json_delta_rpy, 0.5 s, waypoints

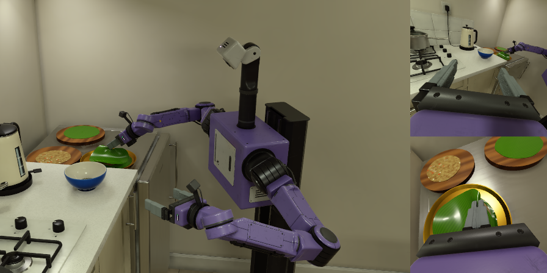R 458 -503 58, 63 -48 -61, -60 -80 0, 2. L 448 344 246, 45 -89 -7, -89 -45 -5, 94. Base. Camera 759 1508 928, -32 -87 -38, -94 33 3

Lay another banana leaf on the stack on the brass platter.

{"right": {"position": {"x": -8.0, "y": -9.7, "z": -23.8}, "grip": 0.04}, "left": {"position": {"x": 0.2, "y": 0.2, "z": -0.3}}}
